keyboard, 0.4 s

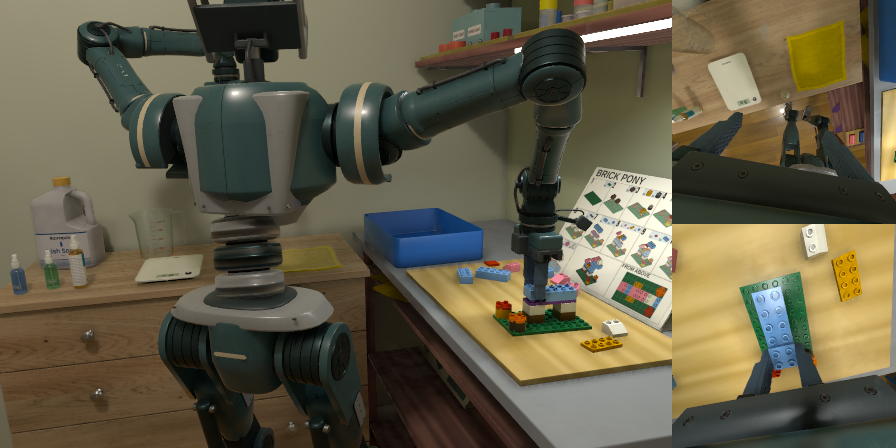R 375 379 1003, -1 100 -1, 11 -1 -99, 30. L -282 63 1444, 0 100 0, 95 0 -32, 110. Base. Camera 465, -1 23 97, 100 4 0

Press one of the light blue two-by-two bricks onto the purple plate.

R> f4 x30
